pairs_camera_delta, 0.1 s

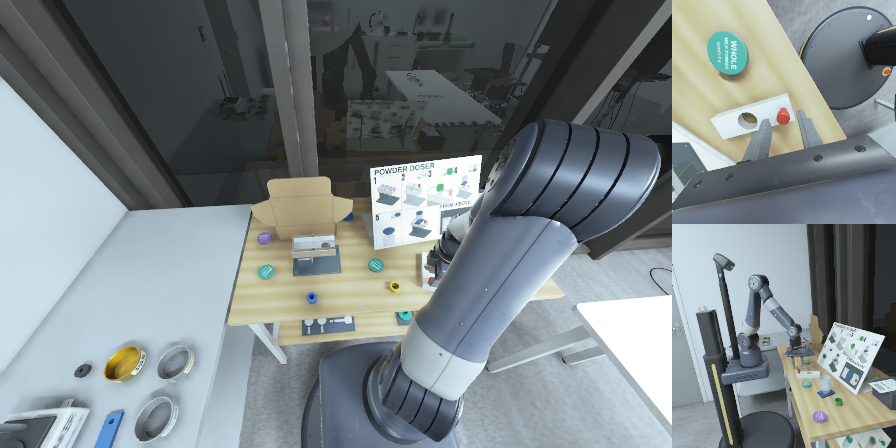R 307 167 702, 0 67 74, -24 72 -65, 37. Base. Camera 1498, 0 -67 -74

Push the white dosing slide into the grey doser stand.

position x=+0 y=+11 z=+13 rotation rx=+0.1 ry=+0.0 rz=-0.1 | base forward=+0 left=+0 turn_left=+0.0
